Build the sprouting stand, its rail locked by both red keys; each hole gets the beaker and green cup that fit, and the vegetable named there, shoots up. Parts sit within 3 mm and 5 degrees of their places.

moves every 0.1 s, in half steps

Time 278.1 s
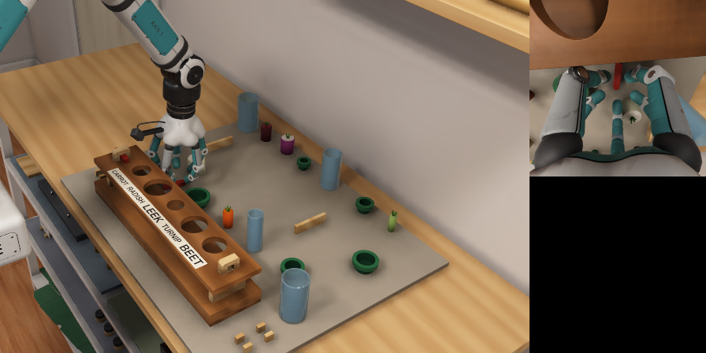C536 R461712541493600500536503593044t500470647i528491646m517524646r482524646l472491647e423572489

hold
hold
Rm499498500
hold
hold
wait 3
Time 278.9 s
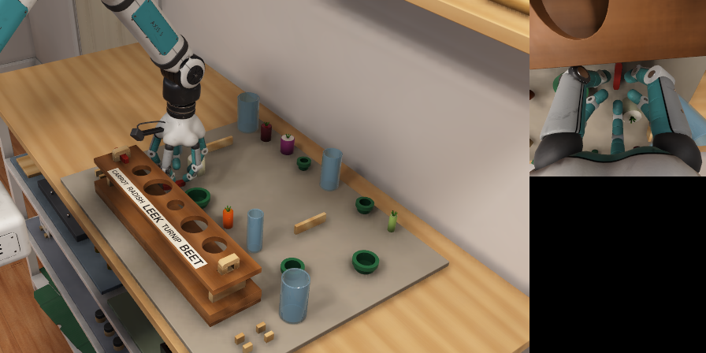C536 R461712541493600500536503593041t500470647i528491646m515520646r482524646l477493647e423572489

R500508498498502498500
R500518498496504496500
R500522498
R500522496498502498500
R500518496
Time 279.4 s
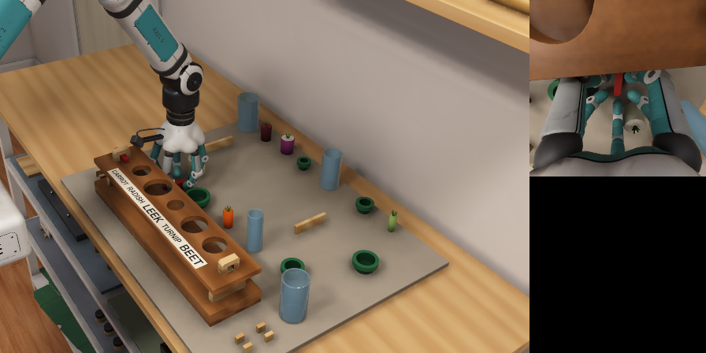C536 R462718541495600497538505592041t500470647i528491646m515520646r482524646l477493647e425575492

R500514498
hold
hold
R498496496r499502501
R498494496r498503502
R500494498r498502502
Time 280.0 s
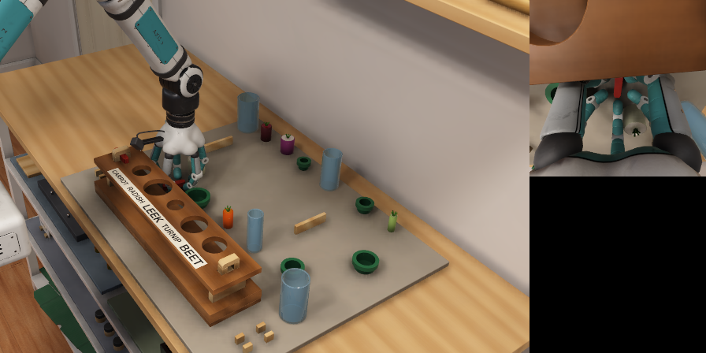C536 R462718541495600497538504592041t500470647i528491646m515520646r482525647l477493647e425576492

Rr500500501
Rr501499499
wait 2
Rm496495500r504493500l506502500
Rr504494500
Rm496495500r504494500l506502500
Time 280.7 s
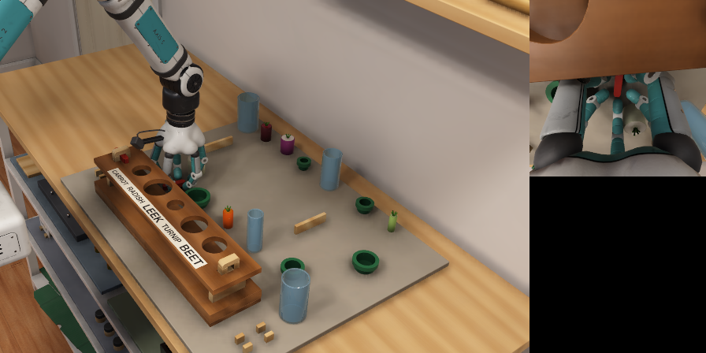C536 R462718541495600497538504592036t500470647i528491646m512517647r484521647l480494647e425576492

Rm496495500l506502500
Rm496495500l506502500
Rm496494500l506502500
Rm496494500l507502499
Rm495493498l509503497
